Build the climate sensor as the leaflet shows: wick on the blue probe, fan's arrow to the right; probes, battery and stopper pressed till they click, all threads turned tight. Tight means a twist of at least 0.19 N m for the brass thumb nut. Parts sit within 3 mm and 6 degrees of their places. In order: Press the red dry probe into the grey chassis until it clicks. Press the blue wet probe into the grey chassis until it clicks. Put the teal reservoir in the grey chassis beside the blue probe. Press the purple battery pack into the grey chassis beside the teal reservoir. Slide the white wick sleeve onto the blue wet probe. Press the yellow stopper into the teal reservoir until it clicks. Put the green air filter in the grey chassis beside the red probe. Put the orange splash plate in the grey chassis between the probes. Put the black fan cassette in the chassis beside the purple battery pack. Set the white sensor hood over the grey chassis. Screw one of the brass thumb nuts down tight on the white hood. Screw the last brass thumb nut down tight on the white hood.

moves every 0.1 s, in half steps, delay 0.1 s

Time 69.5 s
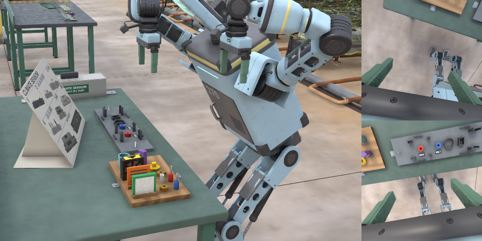C522 R476624681500600500457500590110e463586755 L545613619500600499458501591110e620577619

hold
R500494500e493508496 L500494500e496512478
R502478501e485516488 L502480501e489522449
R502462501499500502500e486510484 L502464501e483514441
R502450501e492498483 L502452501499500502500e484498454
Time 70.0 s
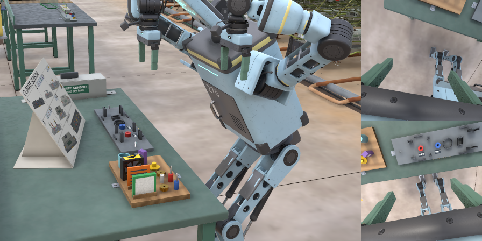C522 R476621681499600500457500590110e462588754 L545609619500600499458501591110e618579614

R502448501e498490485 L502448501e486482469
R500452500e501484488 L502452501e489472480
R500460500e503482490 L500460500e492468485
R498472499e502484494 L498470499501500498500e494468486
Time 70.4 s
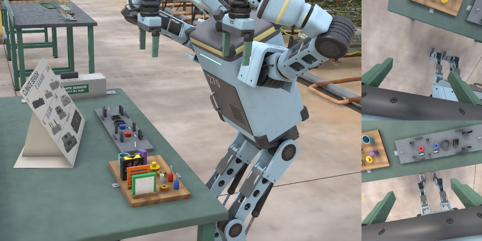C522 R476609681499600500457500590110e461586751 L546598619499600499458501591110e615576607

R496490499501500498500e499496496 L496486499e493476488
R496504499e497508495 L494500498501500498500e494494490
hold
hold
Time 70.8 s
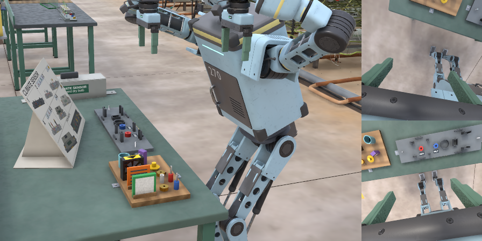C522 R475608681500600500457500590110e461585750 L545596619501600499458501591110e614571604

hold
hold
B500501500
L500500500 B502504501
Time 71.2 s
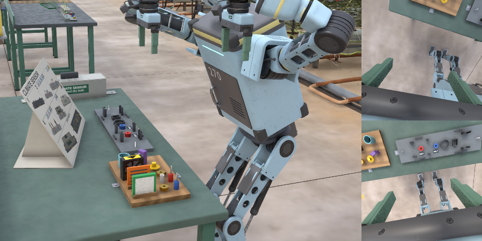C522 R476607681500600500457500590110e461585750 L545596619500600499458501591110e614571604

B504508502
B506512503
B508517503
B510521504
